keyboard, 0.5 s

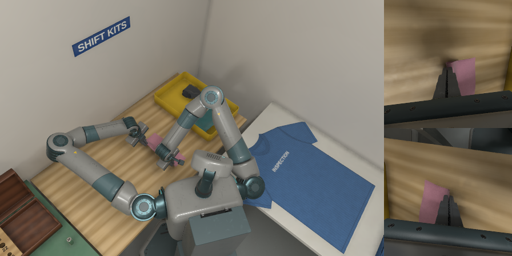R 49 1427 810, 17 94 30, -56 34 -75, 2. L -108 1427 932, 25 94 24, 55 -34 77, 2. Base. Camera 2253, 9 80 59, 99 -11 0

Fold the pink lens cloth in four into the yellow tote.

R> a15 r10 s20 z16 L> a15 r10 s19 z16
